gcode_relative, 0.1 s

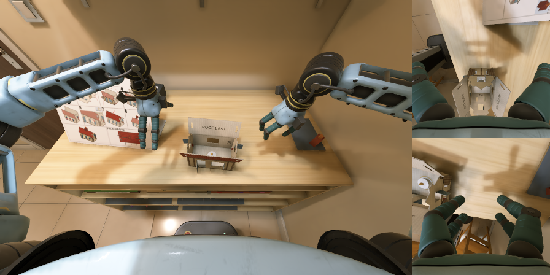R 428 -237 177, 12 1 -99, 19 -98 1, 54, tips 19 -35 131, 19 35 131, -19 35 132, -19 -35 131. L 439 161 189, 0 0 -100, 99 -11 0, 112, tips 18 93 114, 19 -93 114, -19 -95 113, -19 95 113. Base. Head 0 54. Camera 126 0 552, 59 0 -81, 0 -100 0

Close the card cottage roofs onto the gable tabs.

T1 G91 G1 X3.9 Y-23.1 Z-6.3 A-0.1 B0.6 C2.0 S53.9
T2 G91 G1 X-2.7 Y-22.9 Z-1.0
